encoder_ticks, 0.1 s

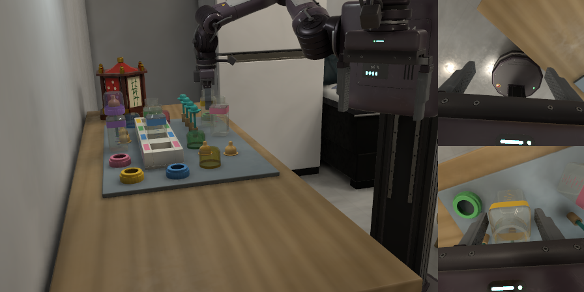R joints 52 143 -76 111 -69 23 -65, 106 -609 89, 0 0 -100, 75 67 0, 73. L joints 140 17 -125 90 -75 47 154, 501 104 230, 0 0 -100, 0 -100 0, 110. Torso joints 573. Base. Camera 1180 332 384, -73 -61 -30, -63 77 -3
2645,3672,1184,3316,1267,2311,1311,73,3637,2244,626,3068,1200,2580,3800,110,573,0,0,2048

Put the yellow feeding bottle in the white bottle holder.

2644,3671,1184,3316,1267,2311,1310,50,3637,2244,626,3068,1200,2580,3800,110,573,0,0,2048
